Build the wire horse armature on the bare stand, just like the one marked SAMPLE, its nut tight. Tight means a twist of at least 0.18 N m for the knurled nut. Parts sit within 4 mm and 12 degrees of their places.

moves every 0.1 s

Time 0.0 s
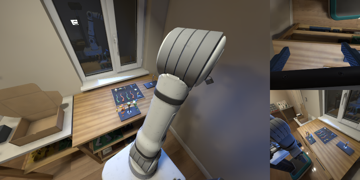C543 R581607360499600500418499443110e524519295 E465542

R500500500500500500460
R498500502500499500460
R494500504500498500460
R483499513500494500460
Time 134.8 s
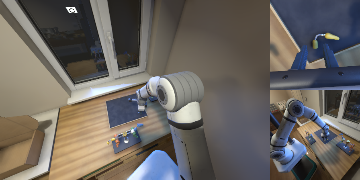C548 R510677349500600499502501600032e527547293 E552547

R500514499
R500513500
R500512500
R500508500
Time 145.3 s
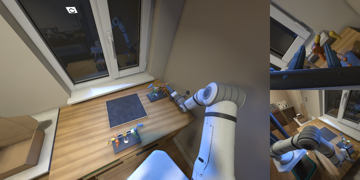C548 R574648399463504593569567525040e580567304 E552547

R488491481495493450500
R485486479496491451500
R482477469498489456500
R483475464499489465500
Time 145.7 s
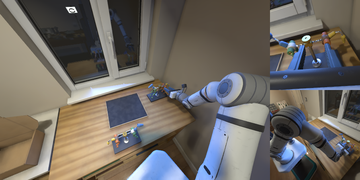C548 R567641387465534587593510534040e572546291 E552547

R489482472500493481500
R494491485500498494500
R498497495
R498498498
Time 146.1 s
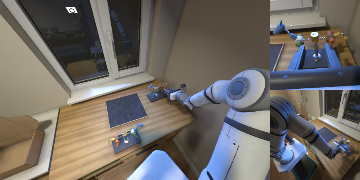C548 R565637381466538586593499537040e569538283 E552547

R499499500500499500500
hold
hold
hold
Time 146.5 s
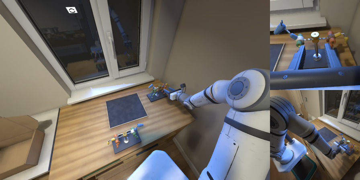C548 R565637381465538586592499538040e569538283 E552547

hold
hold
hold
hold
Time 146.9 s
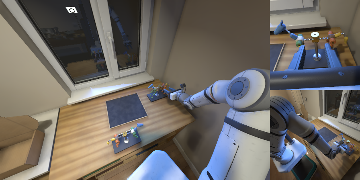C548 R565637381465538586592499538040e569538283 E552547

hold
hold
hold
hold
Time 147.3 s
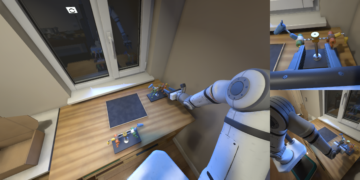C548 R565637381465538586592499538040e569538283 E552547

done
